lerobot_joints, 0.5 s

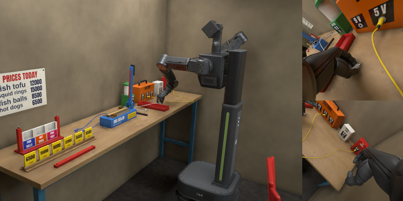R joints 28 135 -59 130 136 -16 -32, 319 -448 211, 0 0 -100, 98 18 0, 17, tips 14 19 90, 14 60 91, 5 37 62, -8 34 55, -18 33 50. L joints 93 -3 -131 91 72 -81 159, 472 17 12, 5 -3 -100, -55 -84 0, 7, tips 13 -29 104, 21 -49 105, 5 -49 105, -8 -33 49, -18 -34 45. Torso joints 679. Base. Camera -554 1970 627, 48 -84 -26, -86 -50 4
{"right_j1.pos": 27.7, "right_j2.pos": 134.9, "right_j3.pos": -58.9, "right_j4.pos": 129.9, "right_j5.pos": 136.1, "right_j6.pos": -15.8, "right_j7.pos": -32.2, "right_grip.pos": 21, "right_thumb_x.pos": 13.8, "right_thumb_y.pos": 18.7, "right_thumb_z.pos": 90.2, "right_index_x.pos": 14.0, "right_index_y.pos": 59.5, "right_index_z.pos": 91.2, "right_middle_x.pos": 5.4, "right_middle_y.pos": 36.8, "right_middle_z.pos": 62.2, "right_ring_x.pos": -8.1, "right_ring_y.pos": 33.8, "right_ring_z.pos": 55.5, "right_little_x.pos": -17.5, "right_little_y.pos": 32.7, "right_little_z.pos": 50.2, "left_j1.pos": 93.2, "left_j2.pos": -3.1, "left_j3.pos": -130.7, "left_j4.pos": 90.7, "left_j5.pos": 72.4, "left_j6.pos": -81.0, "left_j7.pos": 158.5, "left_grip.pos": 9, "left_thumb_x.pos": 12.7, "left_thumb_y.pos": -29.0, "left_thumb_z.pos": 104.2, "left_index_x.pos": 20.7, "left_index_y.pos": -49.0, "left_index_z.pos": 105.4, "left_middle_x.pos": 4.8, "left_middle_y.pos": -48.7, "left_middle_z.pos": 104.5, "left_ring_x.pos": -8.0, "left_ring_y.pos": -33.5, "left_ring_z.pos": 49.4, "left_little_x.pos": -17.9, "left_little_y.pos": -33.8, "left_little_z.pos": 44.5, "t1.pos": 679.4, "forward.pos": 0.0, "left.pos": 0.0, "turn_left.pos": 0.0}

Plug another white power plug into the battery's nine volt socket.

{"right_j1.pos": 28.0, "right_j2.pos": 135.2, "right_j3.pos": -58.8, "right_j4.pos": 130.0, "right_j5.pos": 136.2, "right_j6.pos": -16.0, "right_j7.pos": -32.2, "right_grip.pos": 21, "right_thumb_x.pos": 13.8, "right_thumb_y.pos": 17.8, "right_thumb_z.pos": 90.5, "right_index_x.pos": 14.5, "right_index_y.pos": 59.8, "right_index_z.pos": 91.2, "right_middle_x.pos": 5.4, "right_middle_y.pos": 36.8, "right_middle_z.pos": 62.3, "right_ring_x.pos": -8.2, "right_ring_y.pos": 33.9, "right_ring_z.pos": 55.6, "right_little_x.pos": -17.6, "right_little_y.pos": 32.7, "right_little_z.pos": 49.5, "left_j1.pos": 102.3, "left_j2.pos": 3.0, "left_j3.pos": -127.3, "left_j4.pos": 95.1, "left_j5.pos": 83.4, "left_j6.pos": -78.1, "left_j7.pos": 157.2, "left_grip.pos": 0, "left_thumb_x.pos": 15.7, "left_thumb_y.pos": -51.3, "left_thumb_z.pos": 94.5, "left_index_x.pos": 17.9, "left_index_y.pos": -37.1, "left_index_z.pos": 100.6, "left_middle_x.pos": 4.4, "left_middle_y.pos": -39.6, "left_middle_z.pos": 100.4, "left_ring_x.pos": -8.0, "left_ring_y.pos": -34.5, "left_ring_z.pos": 47.4, "left_little_x.pos": -17.7, "left_little_y.pos": -34.0, "left_little_z.pos": 44.1, "t1.pos": 678.0, "forward.pos": -0.1, "left.pos": 0.2, "turn_left.pos": 0.0}
